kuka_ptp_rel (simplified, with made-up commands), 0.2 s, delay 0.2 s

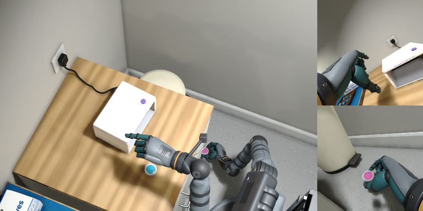R joints 14 51 -90 71 147 63 35, 329 -407 75, 74 7 -67, 8 -100 0, 23, tips 15 20 124, 15 71 125, 6 45 63, -10 42 56, -22 42 51. L joints 145 -3 -57 33 52 -84 29, 490 15 985, 68 -3 -73, -73 5 -68, 71, tips 15 12 123, 15 -105 124, 6 -44 74, -10 -40 66, -21 -39 60. Torso joints 173. Camera 228 535 2461, 16 -41 -90, -93 -38 1

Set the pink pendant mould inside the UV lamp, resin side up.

R: PTP_REL {A1 1.31, A2 -0.50, A3 -2.36, A4 -0.83, A5 0.71, A6 0.25, A7 1.14}
R: GRIP(7.8)
L: PTP_REL {A1 -0.47, A2 0.96, A3 -0.71, A4 2.20, A5 0.53, A6 -0.48, A7 1.08}
L: GRIP(71.9)
SET_torso({t1 7.1})
